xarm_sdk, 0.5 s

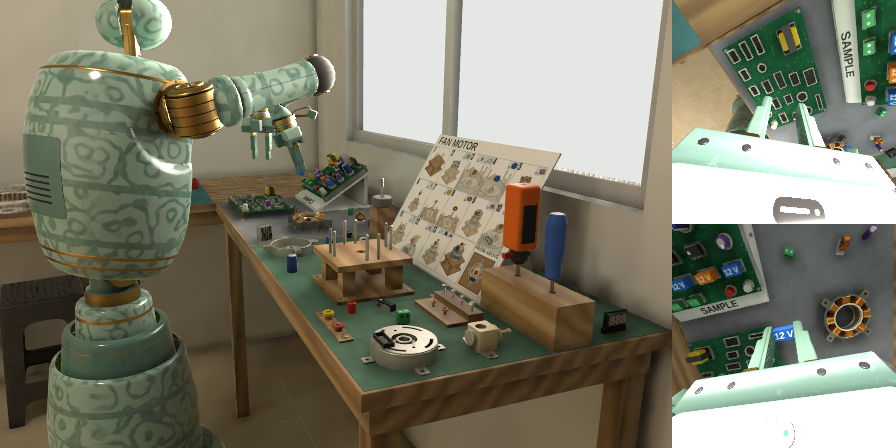R 570 -83 151, 28 -16 -95, -50 -87 0, 27. L 588 102 168, 0 1 -100, 40 -92 -1, 34. Base. Camera -635 -1240 389, 74 63 -24, 65 -76 -1
right.set_servo_cartesian([569.8, -83.2, 150.6, 180.0, -18.8, -29.8])
right.set_gripper_position(206)
left.set_servo_cartesian([588.3, 102.4, 168.4, -179.7, -0.3, 23.7])
left.set_gripper_position(264)
base.move(0.0, 0.0, 0.0)

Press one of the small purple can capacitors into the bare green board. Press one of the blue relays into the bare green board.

right.set_servo_cartesian([518.7, -0.6, 104.2, 179.9, -18.7, -29.3])
right.set_gripper_position(8)
left.set_servo_cartesian([597.9, 114.9, 179.3, -179.6, -0.2, 32.0])
base.move(0.1, 0.2, 0.0)
